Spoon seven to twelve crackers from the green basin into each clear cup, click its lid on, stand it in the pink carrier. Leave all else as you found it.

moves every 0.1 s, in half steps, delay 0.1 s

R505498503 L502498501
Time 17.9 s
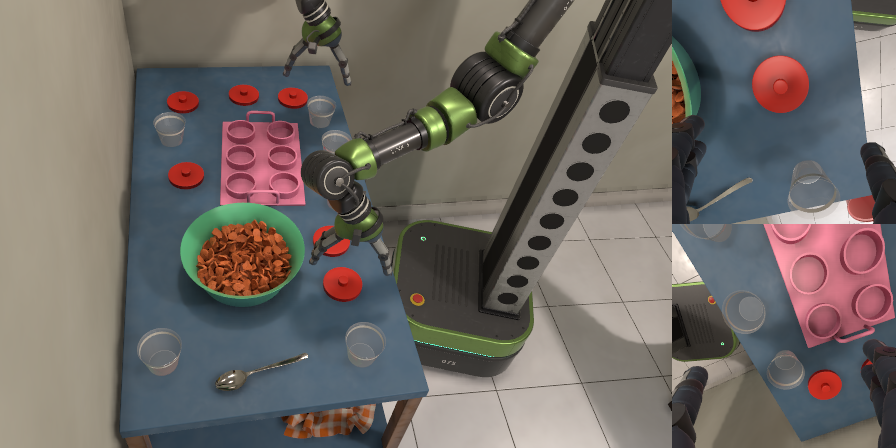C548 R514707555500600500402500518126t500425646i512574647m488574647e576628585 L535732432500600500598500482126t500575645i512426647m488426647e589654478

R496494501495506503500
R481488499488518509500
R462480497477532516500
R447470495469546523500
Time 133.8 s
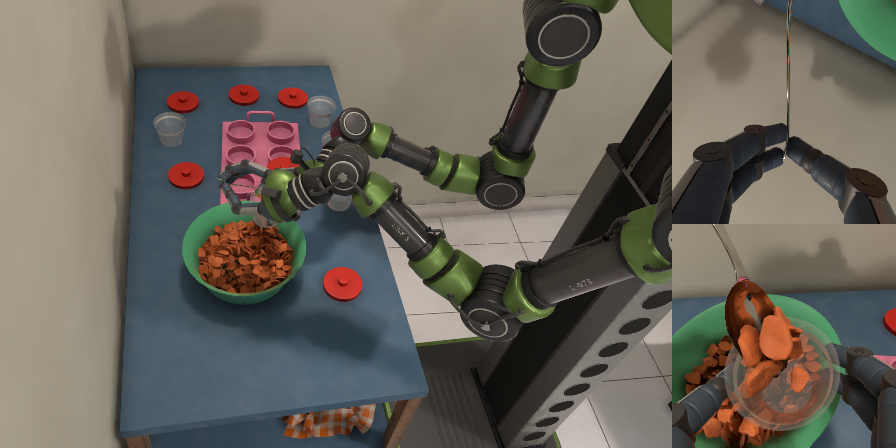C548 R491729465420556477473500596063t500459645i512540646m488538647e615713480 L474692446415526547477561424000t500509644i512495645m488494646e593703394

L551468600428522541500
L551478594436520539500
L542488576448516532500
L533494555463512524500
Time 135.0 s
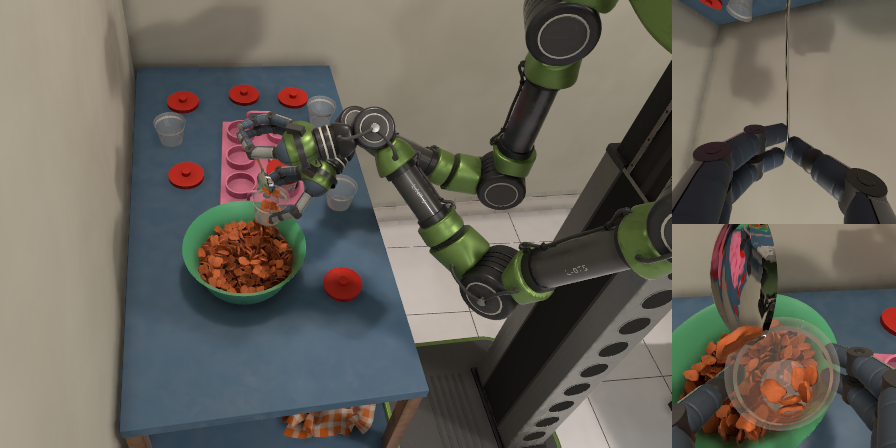C548 R493729467420556477472500596063t500459645i512540646m488538647e616713480 L479677459416525547457521412000t500509644i512495645m488495646e593701401

R539494562 L378574358543504474500
R539496564 L375598392534514481500
R535496557 L374614421529522486500t500475485i500521488
R529496546 L378620435526524489500
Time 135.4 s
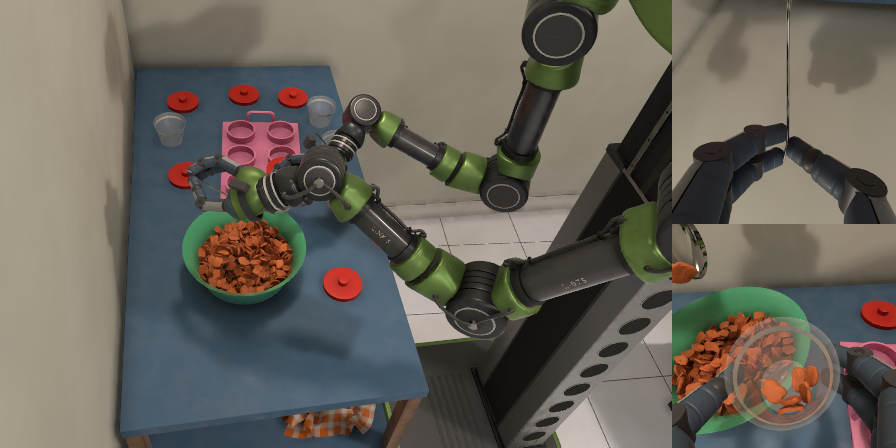C548 R498728477420556477472500596063t500459645i512540646m488538647e618713479 L459686434420525554463551422000t500509644i512495645m488495646e584699390

R519496526 L392634443531516484500
R509498512 L413644450533508477500
L444642467530500474500
L473626484523498477500
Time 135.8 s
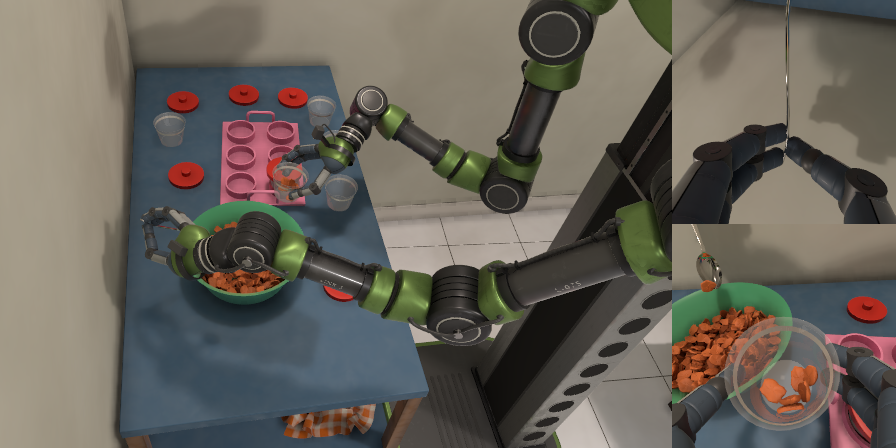C548 R502728483420556477472500596063t500459645i512540646m488538647e619713478 L440708424428520567460567437000t500509644i512495646m488494646e572692383

L507590511508498490500
L529556532495500503500
L541532545488502511500
L544526549488504511500
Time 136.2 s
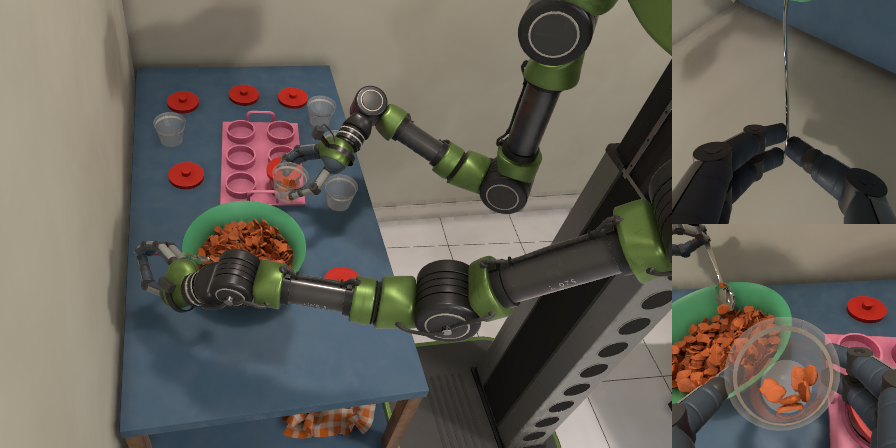C548 R502728483420556477473500596063t500459645i512540646m488538647e619713477 L437725424429520568467575443000t500509644i512495646m488494646e568689382

L542530541495502505500
L538534534503500497500
L533534524512496489500
L527530516516496483500
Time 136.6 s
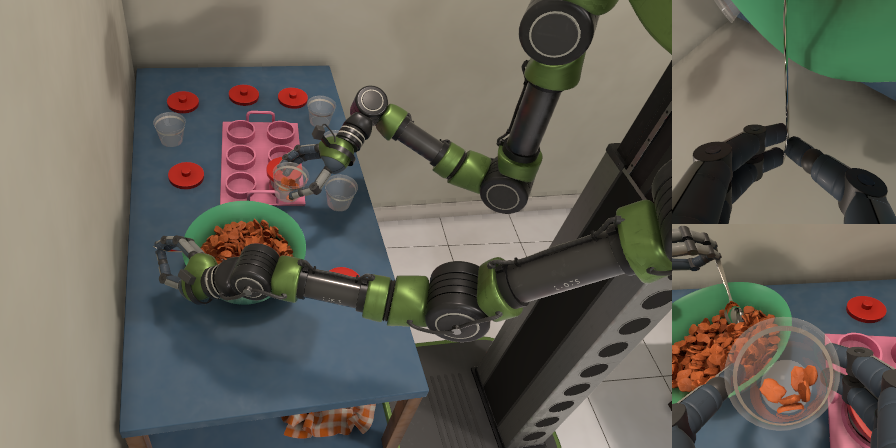C548 R502728483420556477473500596063t500459645i512540646m488538647e619713478 L444730431429520568463571440000t500509644i512495646m488495646e573693385

L518522506521494478500
L509514496525492475500
L502510485528492472500
L499506480530492472500
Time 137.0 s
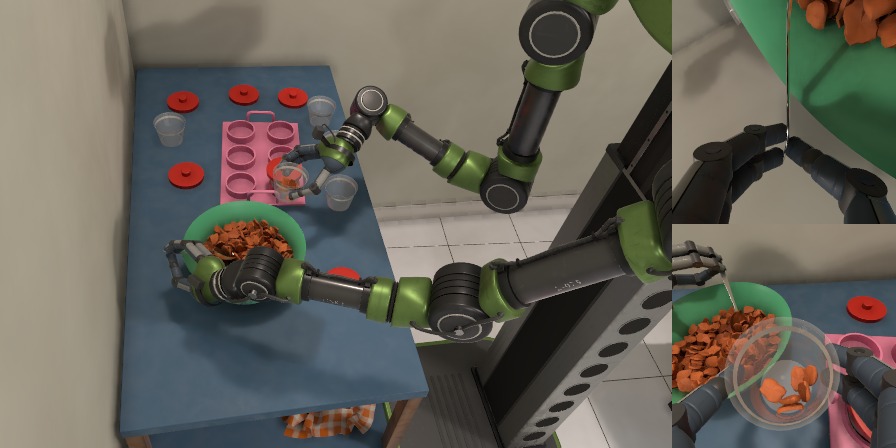C548 R502728483420556477473500596063t500459645i512540646m488538647e619713478 L447735433429521568474581448000t500509644i512495646m488494646e574694385

L495504474531490469500
L497502472533490469500
L507492471530490472500
L523482469525488477500
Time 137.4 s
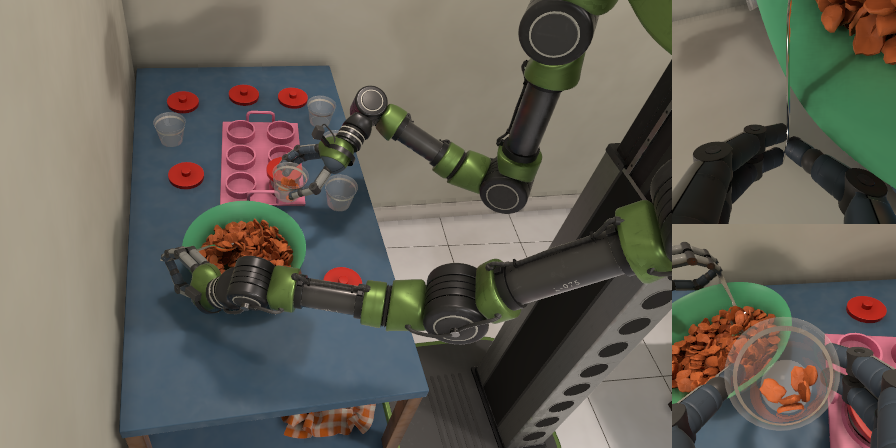C548 R502728483420556477473500596063t500459645i512540646m488538647e619713478 L446737430429521567491592462000t500509644i512495646m488494646e571692383

L547464467515486486500
L571452465507484494500
L598450462501478502500
L618458461500472506500
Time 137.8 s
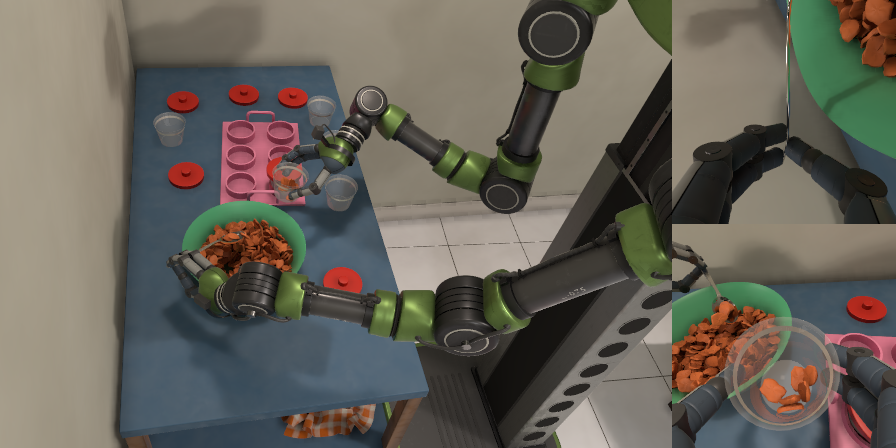C548 R502728483420556477473500596063t500459645i512540646m488538647e619713478 L452732424426521564503596473000t500509644i512495646m488494646e579698380

L621472464500470508500
L608482472502472508500
L572490481502480506500
hold
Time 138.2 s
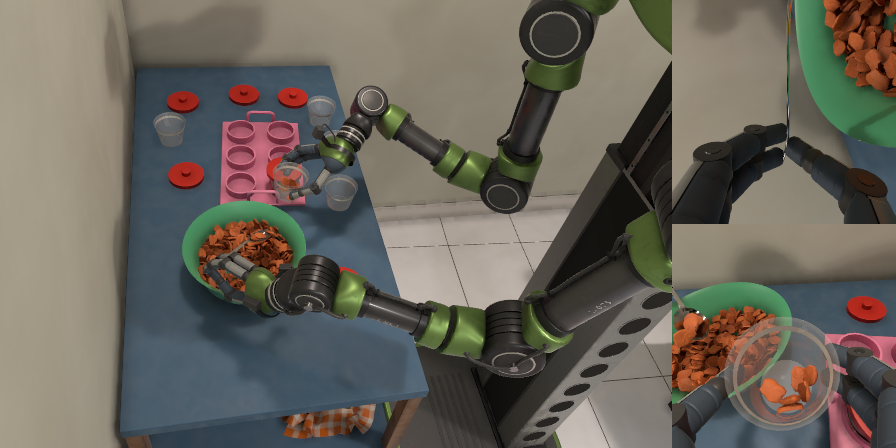C548 R502728483420556477473500596063t500459645i512540646m488538647e619713478 L471727418416519551505596473000t500509644i512495646m488494646e601709378

hold
L502498499
hold
hold
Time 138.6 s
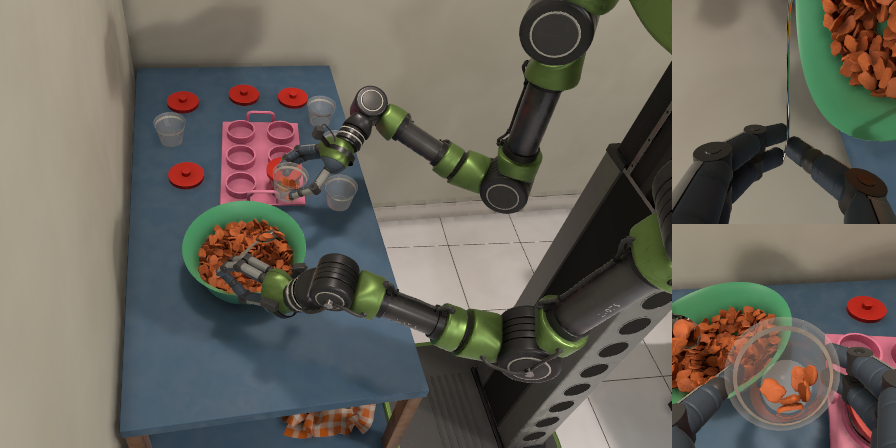C548 R502728483420556477473500596063t500459645i512540646m488538647e619713478 L475726417413517547505596473000t500509644i512495646m488494646e606710377

hold
hold
L494480500499500498500
R499498496 L481456499499500496500
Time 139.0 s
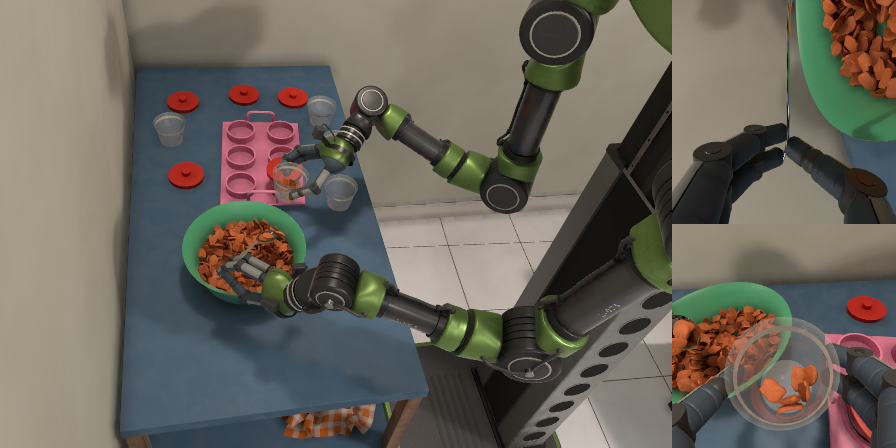C548 R502728483420556477473500596063t500459645i512540646m488538647e619713478 L475726417413517547505596473000t500509644i512495646m488494646e607710377

R490500478 L467424498498500492500
R476500455 L459404502496500491500
R463502429 L465396515492502492500
R454502417 L478400533488502495500
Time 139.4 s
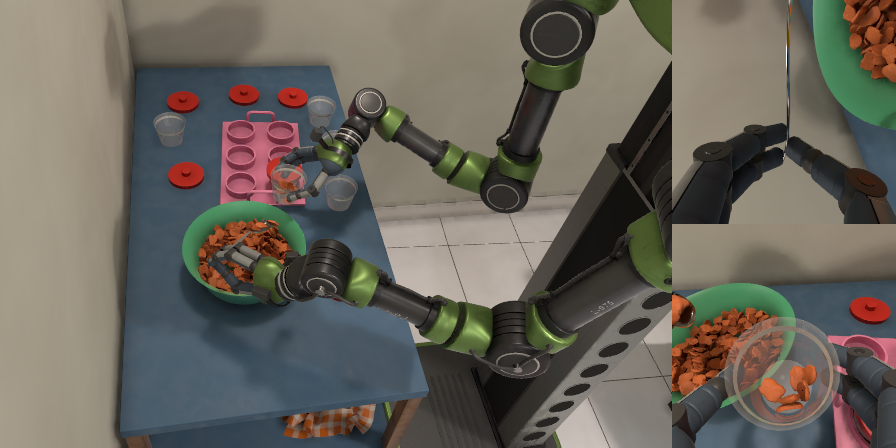C548 R499728479420556477473500596063t500459645i512540646m488538647e618713479 L470714417414522547509595472000t500509644i512495646m488494646e596707379

R457500420 L502422557484504502500
R466500432 L522442575478506510500
R481498457 L529458581464510520500
R493498479 L525458578452516529500
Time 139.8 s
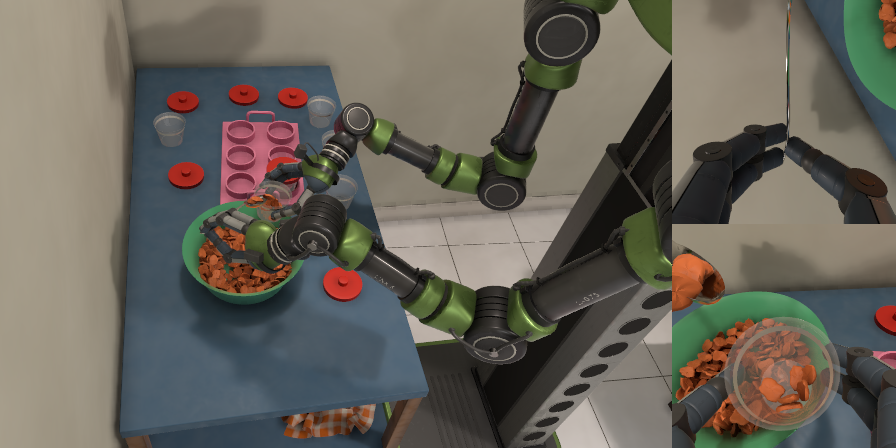C548 R493729467420556477473500596063t500459645i512540646m488538647e616713480 L469703425415526546508593463000t500509644i512495646m488494646e592705383

L520456577441518534500
L521454581435520537500
L527452588430522541500
L532450593429522543500
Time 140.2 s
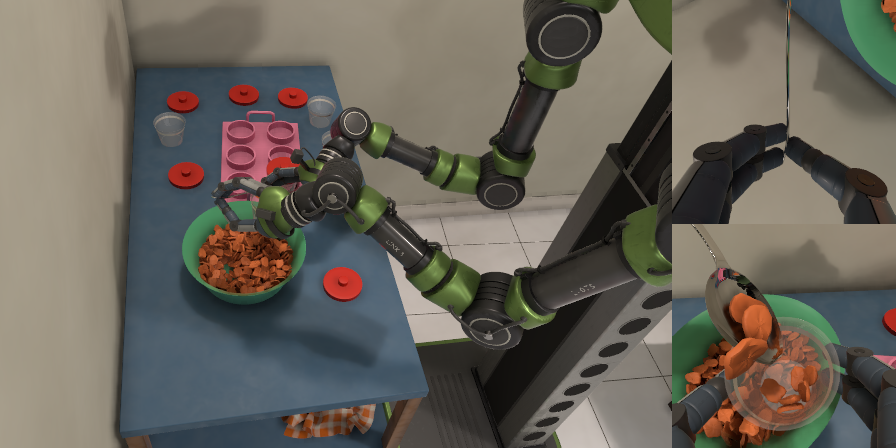C548 R492729465420556477473500596063t500459645i512540646m488538647e615713480 L472696439415526547488576436000t500509644i512495646m488494646e593704390

L540452599427522544500
L545458602428522541500
L548468599432522540500
L548478591437520537500
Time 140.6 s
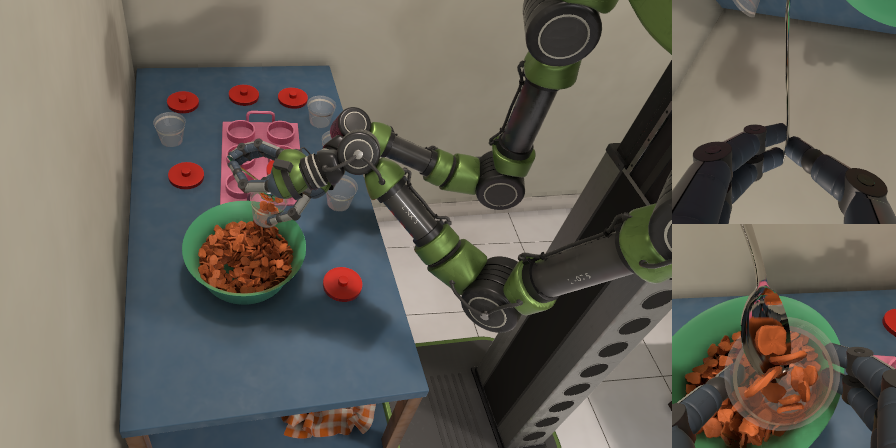C548 R492729465420556477473500596063t500459645i512540646m488538647e615713480 L478688455415525547464538415000t500509644i512495646m488494646e595703398

L541488572450516532500
L533494554462512522500
L520498530479506514500
L509496510
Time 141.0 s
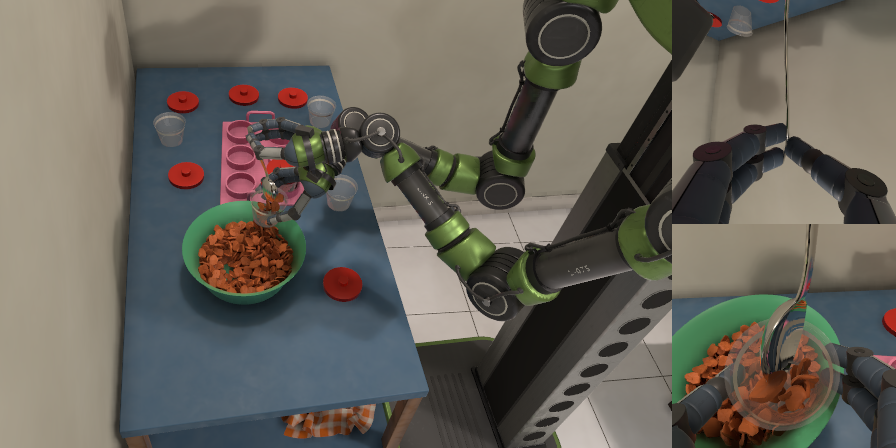C548 R492729465420556477473500596063t500459645i512540646m488538647e615713480 L484685469416525547452501413000t500509644i512495646m488495646e598702403

L495476483509498496500
R504498501 L480454456524494488500
R512498513 L457436414543488476500
R520496528 L438442380554482469500
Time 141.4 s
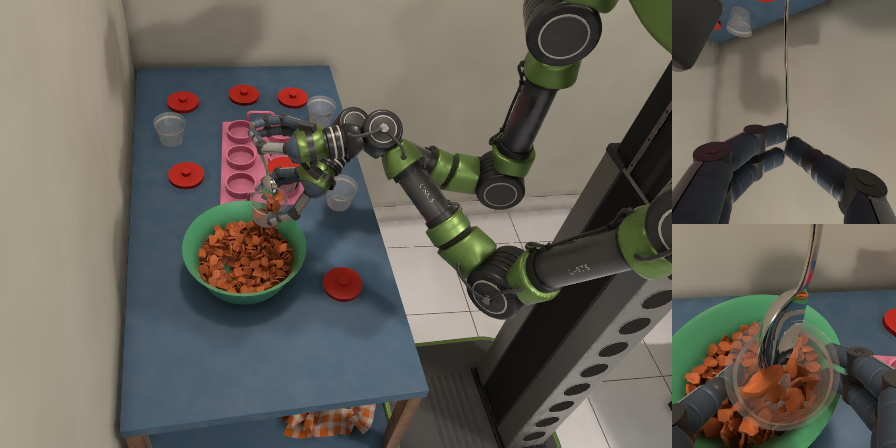C548 R492729465420556477473500596063t500459645i512540646m488538647e615713480 L484683468415525547452502412000t500509644i512495646m488495646e598702403

R529496546 L429486361556478469500
R535494557 L435540370548476477500
R539496564 L465586429527474491500
R541496564 L497608495507474502500
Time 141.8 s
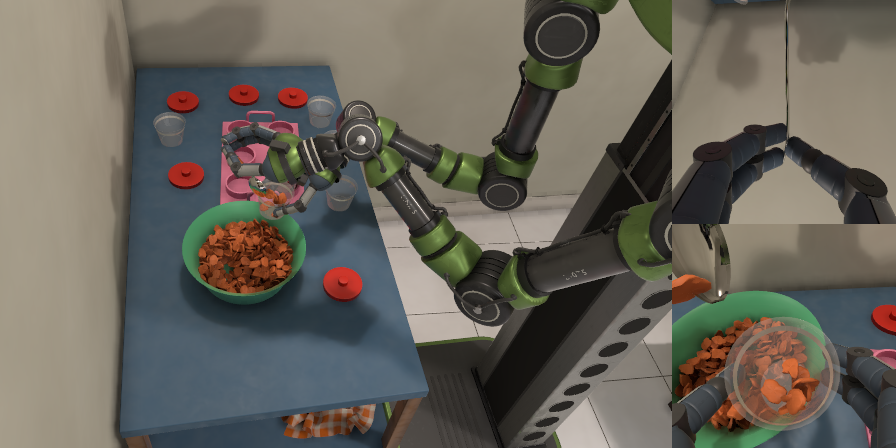C548 R495728471420556477472500596063t500459645i512540646m488538647e617713479 L473679448414524545465536414000t500509644i512495646m488494646e591701397

R535494557 L522610546490480511500
R529494546 L529606565483486515500
R518496528 L527598563477494514500
L520590553476500512500
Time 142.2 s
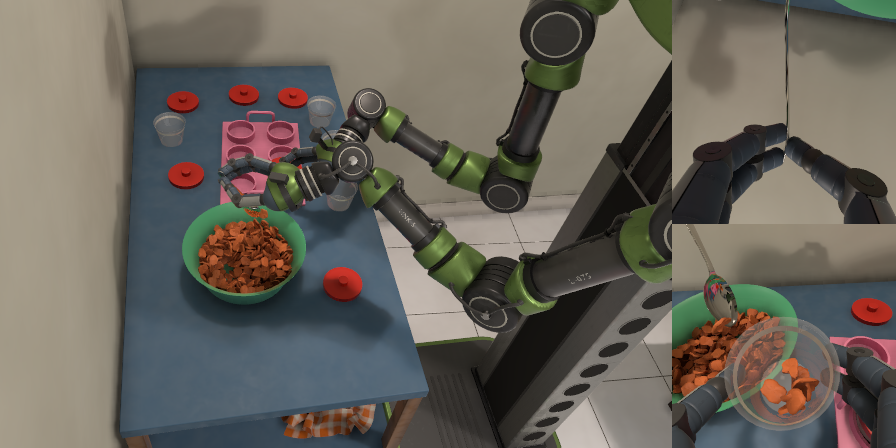C548 R501728482420556477472500596063t500459645i512540646m488538647e619713478 L473697450408521534474535410000t500509644i512495646m488494646e596703397

L511580528483502506500
L506574507490502503500
L502570491
L497566480500502500500
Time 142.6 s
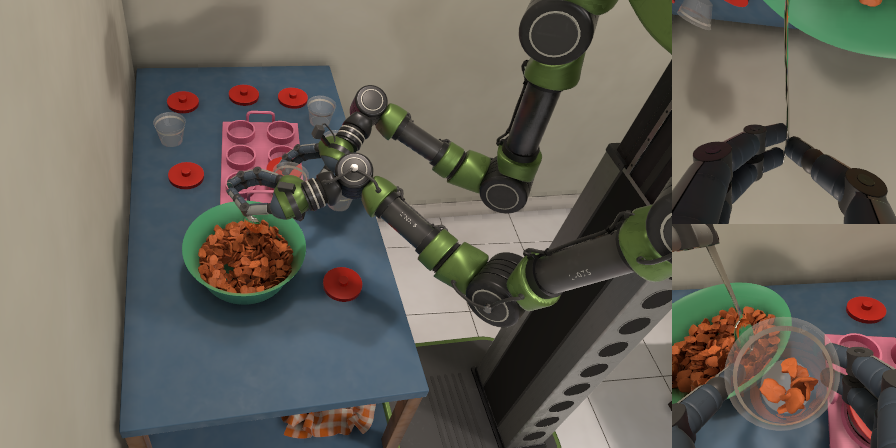C548 R502728483420556477472500596063t500459645i512540646m488538647e619713478 L475711456407520532473524407000t500509644i512495646m488495646e598703400

L484552448506500498500
L471534412511498495500
L462516380519496493500
L458498368525494492500
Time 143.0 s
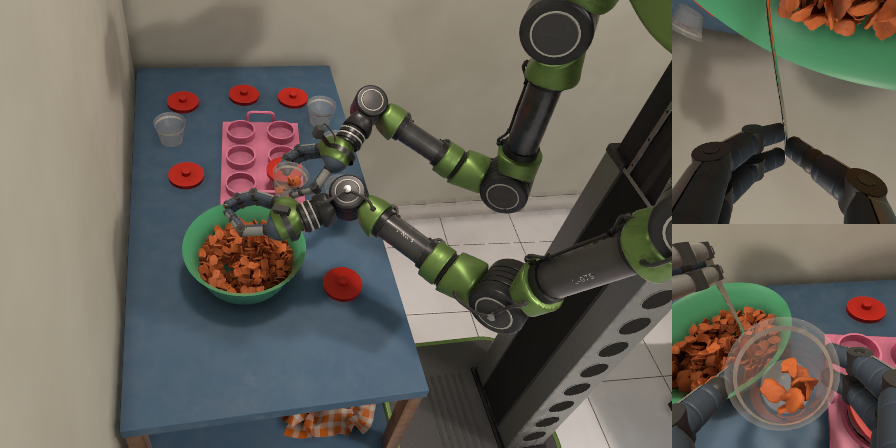C548 R502728483420556477473500596063t500459645i512540646m488538647e619713478 L473721449408520532473526407000t500508644i512493646m488496645e599705396

L460480372532492490500i500525486m500521487
L466466385538490488500
L476462399544490485500
L484466413547492482500
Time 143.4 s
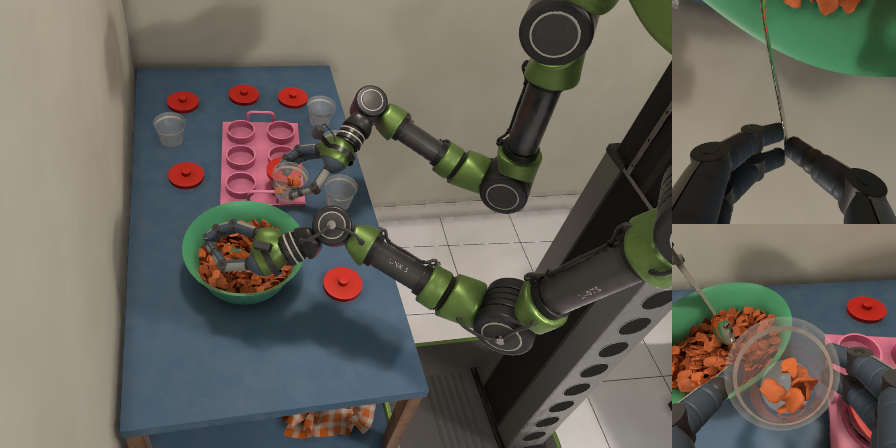C548 R502728483420556477473500596063t500459645i512540646m488538647e619713478 L466719428407520532479543412000t500508644i512494646m488495645e599707388

L502480446552496478500
L520494480556502475500
L536510509559506474500
L541516524557508473500
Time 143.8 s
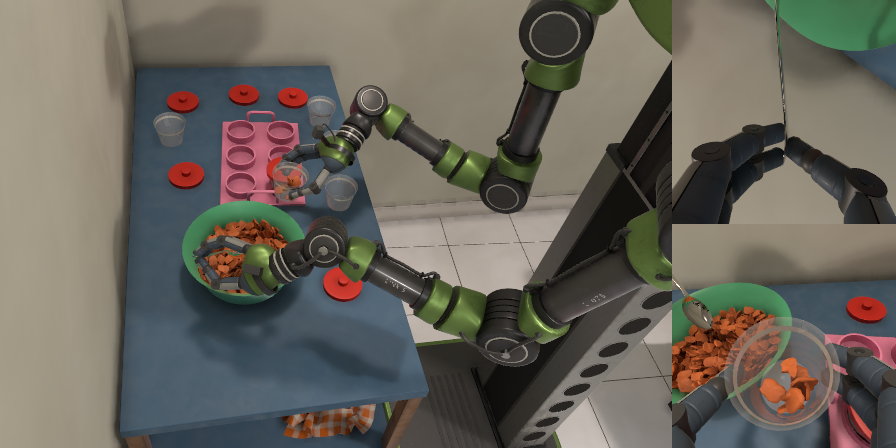C548 R502728483420556477473500596063t500459645i512540646m488538647e619713478 L466716418409521537489572432000t500508644i512494646m488495645e600708382

L540518527550508477500
L531514525539506482500
L521510515524504490500
hold
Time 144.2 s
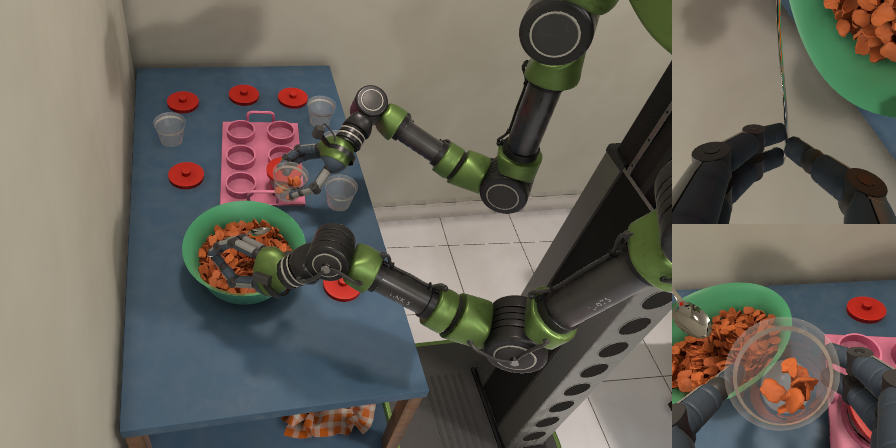C548 R502728483420556477473500596063t500459645i512540646m488538647e619713478 L472719422413521545497588453000t500508644i512494646m488495645e602709381

hold
hold
R505498497503512495500
R509498496503524489500
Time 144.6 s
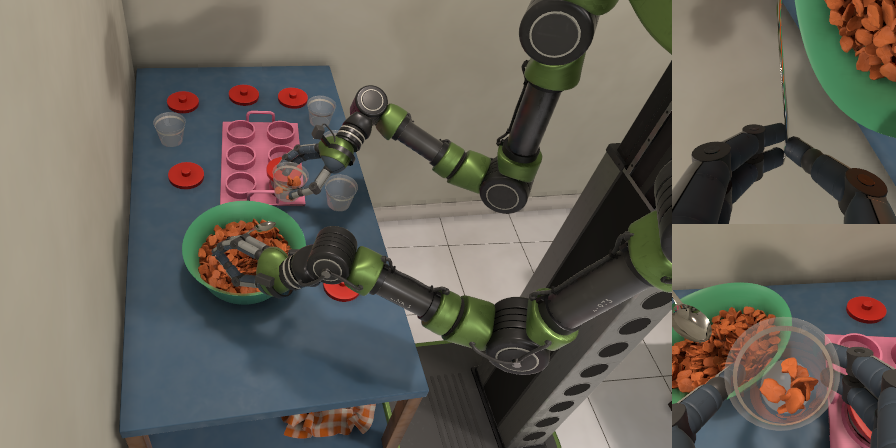C548 R502728483420556477473500596063t500459645i512540646m488538647e619713477 L473720423414520547498590457000t500508644i512494646m488495645e602709380

R516496492506542482500
R520492491507554480500 L504498499
R528494487505564480500
R531496484504570484500
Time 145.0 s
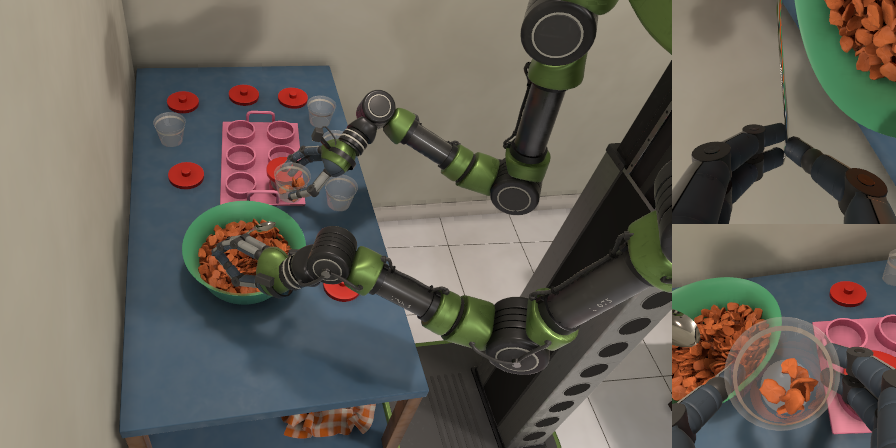C548 R504728483424565499497498600063t500459645i512540646m488538647e628712476 L473720423414520547498590457000t500508644i512494646m488495645e603709380

R542506479502574491500
R551516472501574498500
R565532464501566504500
R576546459500556508500
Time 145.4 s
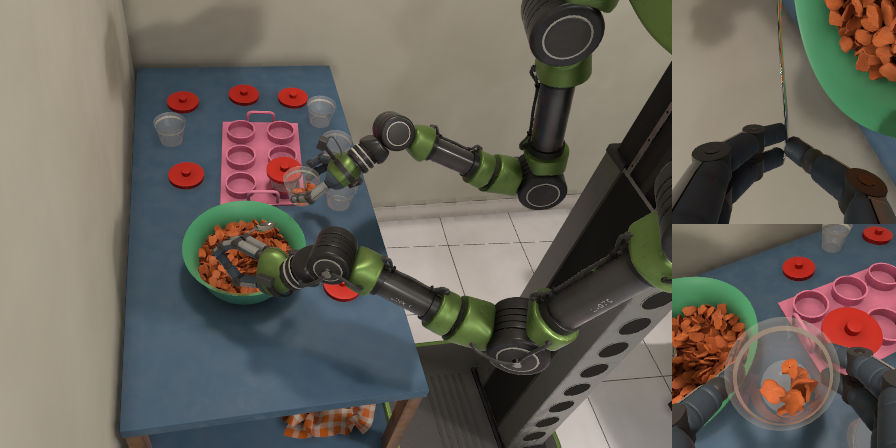C548 R510729480433569527533496594063t500459645i512540646m488538647e637710480 L473720423414520547498590457000t500508644i512494646m488495645e603709380

R580560457499544513500
R576574459499532513500
R560582468501522510500
R537582482500512506500
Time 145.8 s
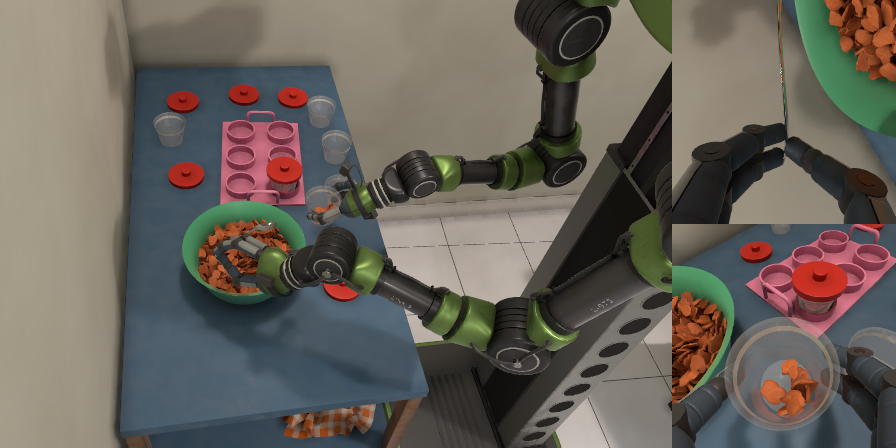C548 R523739474440566545559498581063t500459645i512540646m488538647e647705495 L473719423414520547498590457000t500508644i512494646m488495645e603709380

R516572492
R506556498
R502538499t500505500i500496500m500496500
Rt500501500i500499500m500499500 L502498499
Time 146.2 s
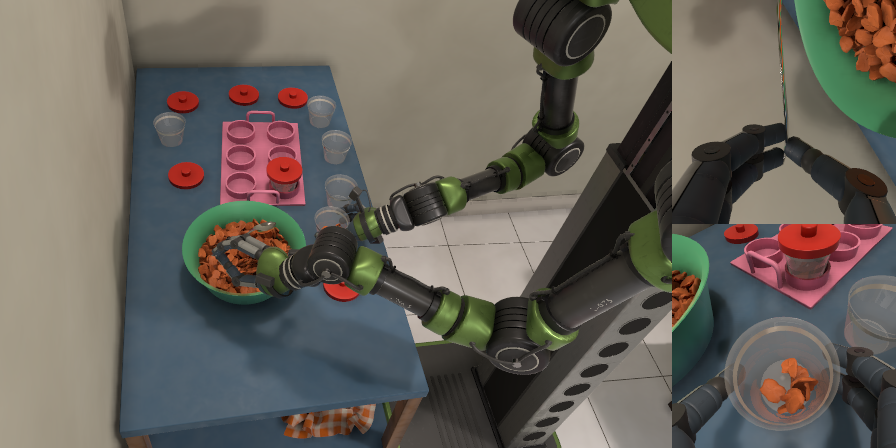C548 R527751472441564548563500578063t500459645i512540646m488538647e646705501 L473720423414520547498590457000t500508644i512494646m488495645e602709380

Rt500499500i500501500m500501500
Rt500497500i500503500m500503500
Rt500496500i500504500m500504500
R502500499t500493500i500507500m500509500
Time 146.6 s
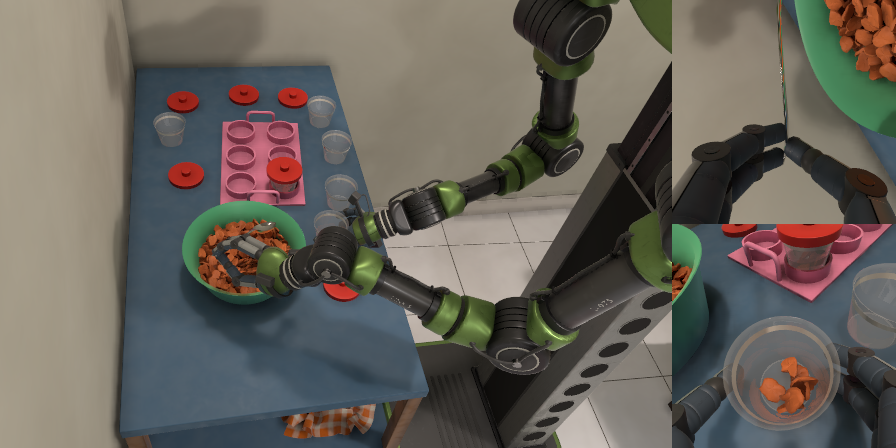C548 R527754472441564548563500578067t500457646i512542647m488539647e646705500 L473720423414520547498590457000t500508644i512494646m488495645e602709380

Rt500488500i500513500m500515500
Ri500510500
Ri500507500
hold
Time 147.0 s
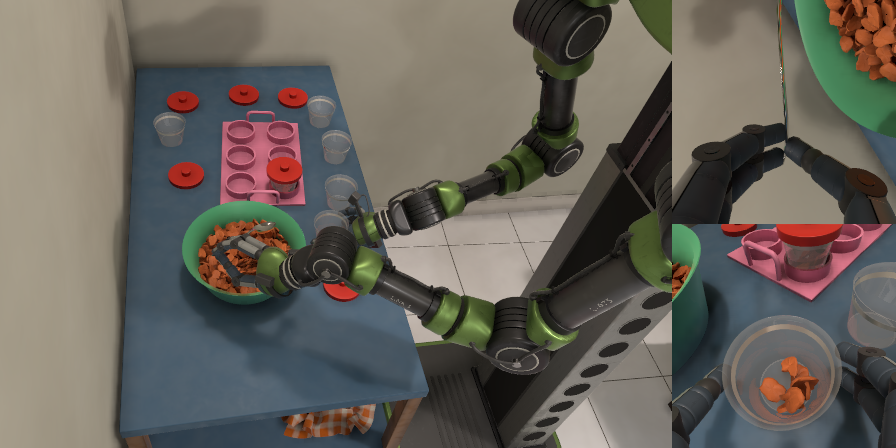C548 R527754472441564548563500578091t500445646i512554647m488553647e646705500 L473720423414520547498590457000t500508644i512494646m488495645e602709380

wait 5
R500498500
hold
hold
hold
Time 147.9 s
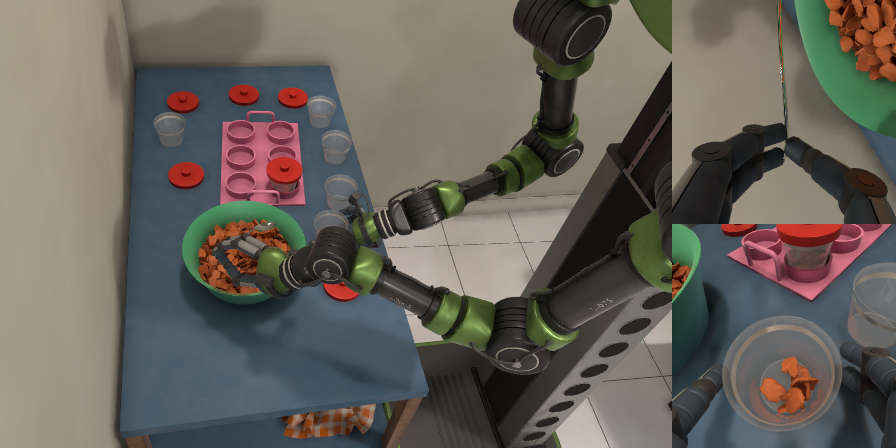C548 R527754472441565548563500578093t500444646i512555647m488555647e646705500 L473720423414520547498590457000t500508644i512494646m488495645e602709380

R509474494
R515448488
R525416475497502497500
R526404464489504490500t500504500i500496500m500496500
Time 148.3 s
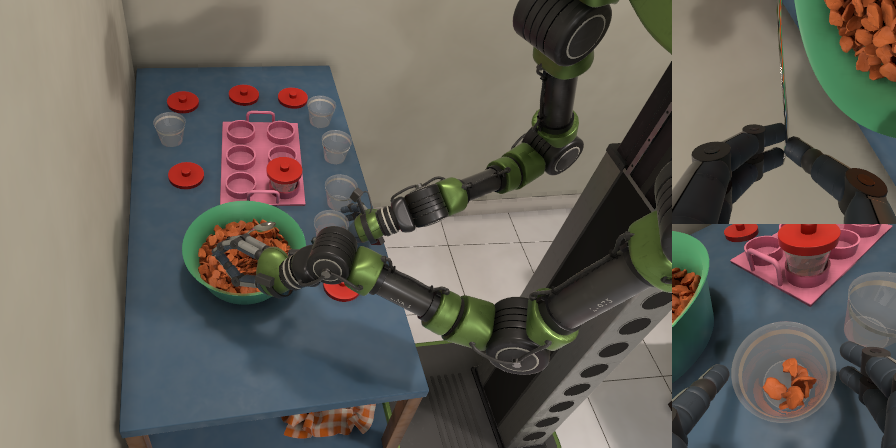C548 R528749471441565548563500578094t500444646i512555647m488555647e646704501 L473720423414520547498590457000t500508644i512494646m488495645e602709380

R521424447473508476500t500512500i500488500m500489500
R513460431458512459500m500488500
R505494416449510445500t500512500i500488500m500488500
R501510409445506440500t500512500i500488500m500488500
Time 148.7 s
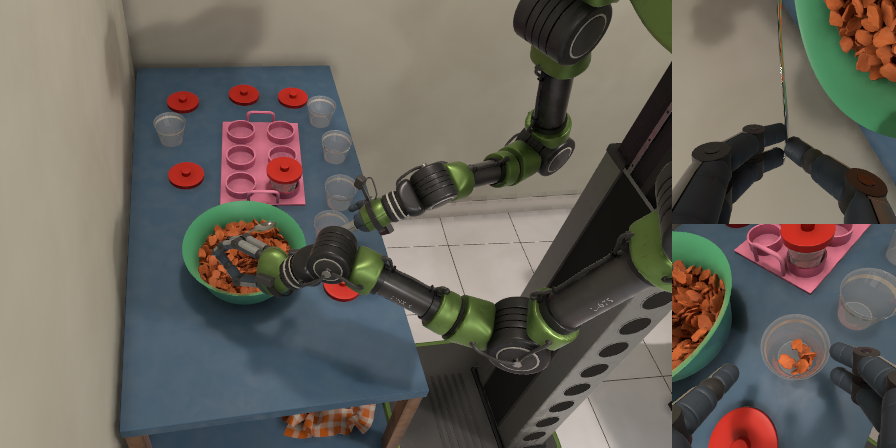C548 R532739462454580539567502574074t500454646i512545647m488545647e642706502 L473720423414520547498590457000t500508644i512494646m488495645e602709380

R499518407445498438500t500512500i500488500m500488500
R500520413448492441500t500512500i500488500m500488500
R500518428456490449500t500503500i500498500m500498500
R500514446467490461500t500506499i500495499m500495499
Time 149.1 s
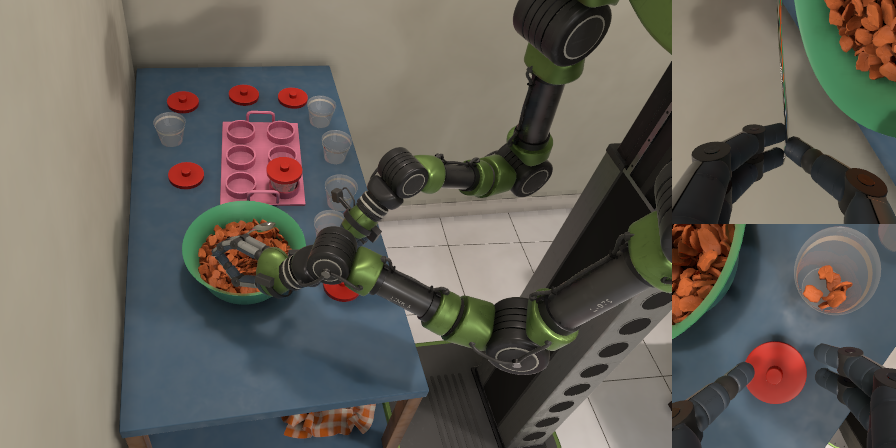C548 R532743445490599509567500575046t500468646i512532647m488532647e625712487 L473720423414520547498590457000t500508644i512494646m488495645e602709380

R500508469479494476500t500501500i500499500m500499500
Rt500505499i500496499m500496499
R503500495497498497500t500501500i500497500m500497500
Rt500503500i500498500m500498500
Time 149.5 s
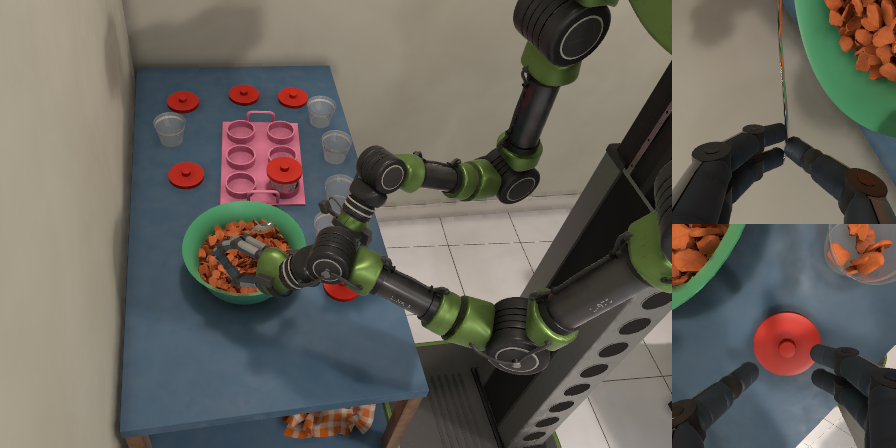C548 R533744441500600500565500576042t500471645i512530646m488530646e621713485 L473720423414520547498590457000t500508644i512494646m488495645e603709380

Rt500505499i500496500m500496500
Rt500501500i500499500m500499500
R502508499t500498500
R504524499i500501500
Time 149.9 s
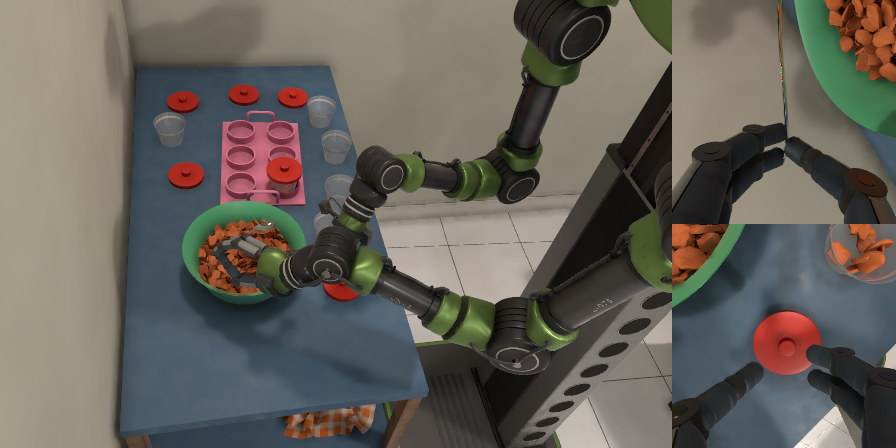C548 R533744441500600500564500577036t500474645i512527646m488527646e621713485 L473720423414520547498590457000t500508644i512494646m488495645e603709380

R506542498
R506558500
R506562500
R506556500
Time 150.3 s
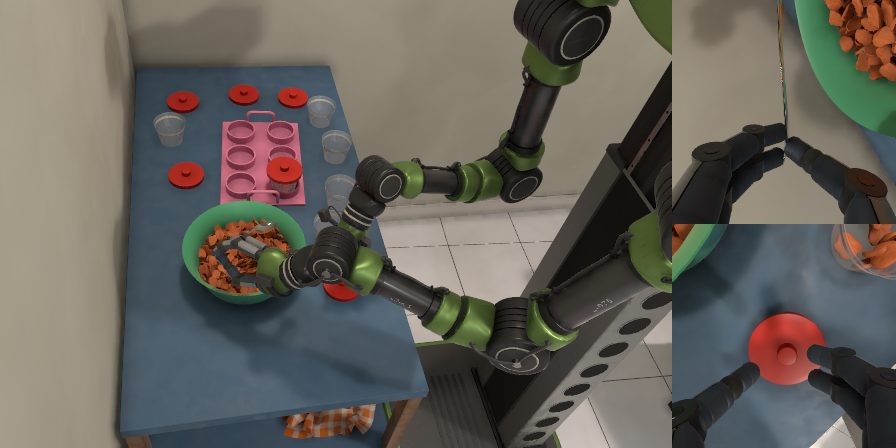C548 R533751440500600500564500577039t500471645i512528646m488527646e622713485 L473720423414520547498590457000t500508644i512494646m488495645e602709380

R504538499
R504520499
hold
hold
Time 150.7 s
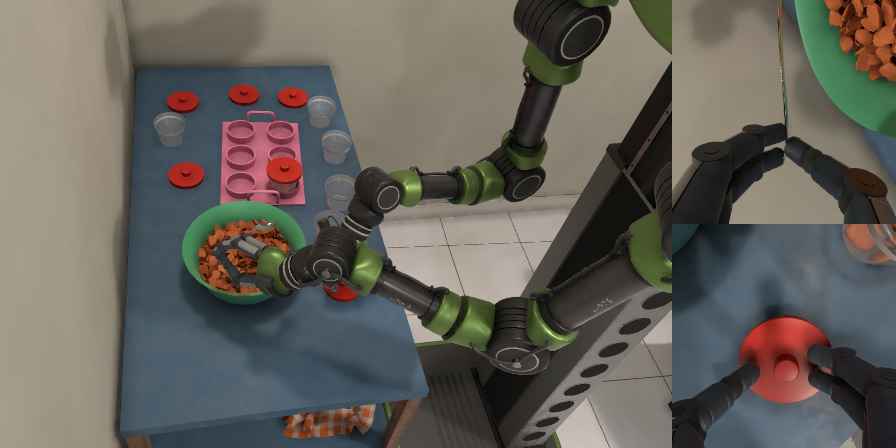C548 R533757440500600500564500577039t500471645i512528646m488528646e624712486 L473720423414520547498590457000t500508644i512494646m488495645e602709380

Rt500504500i500496500m500496500
hold
hold
Rt500504500i500496500m500496500
Rt500504500i500496500m500496500
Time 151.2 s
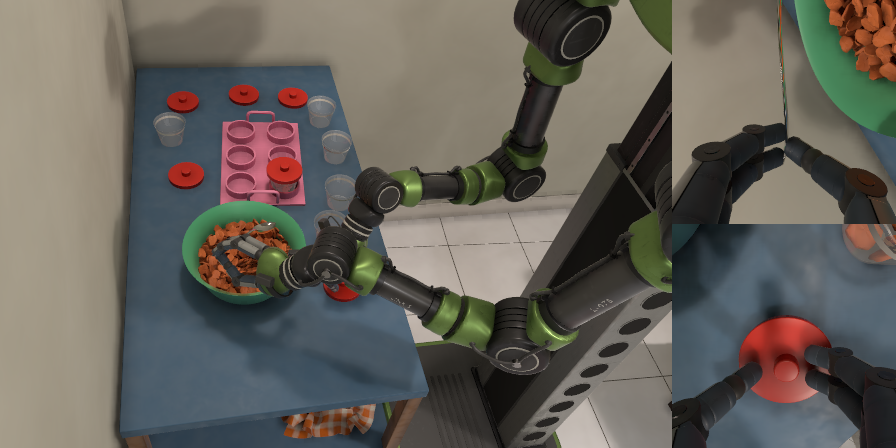C548 R533757440500600500564500577034t500474645i512525646m488524646e624712486 L473720423414520547498590457000t500508644i512494646m488495645e602709380

Ri500496500m500496500
Rt500504500i500496500m500496500
Rt500504500i500496500m500496500
Ri500496500m500496500
Rt500504500i500496500m500496500
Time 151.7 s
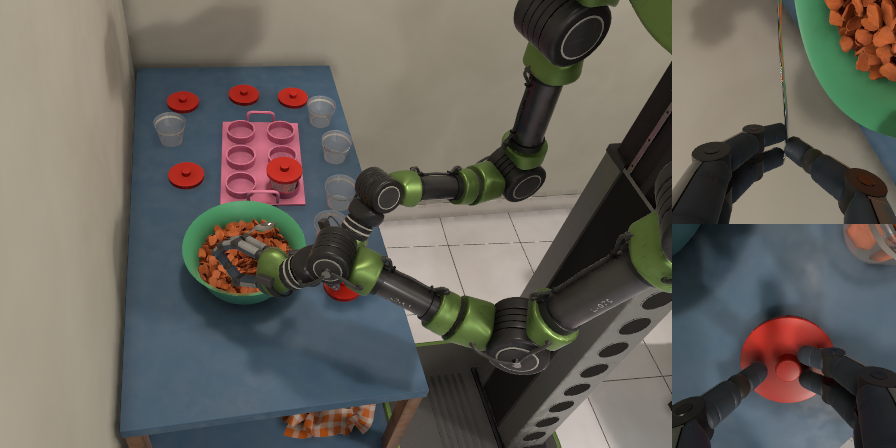C548 R533757440500600500564500577024t500478645i512519646m488519646e624712486 L473720423414520547498590457000t500508644i512494646m488495645e602709380

Rt500504500i500496500m500496500
Rt500504500i500496500m500501500
Rt500504500i500496500
Rt500504500i500496500
Ri500501500 Lt500476486i500524486
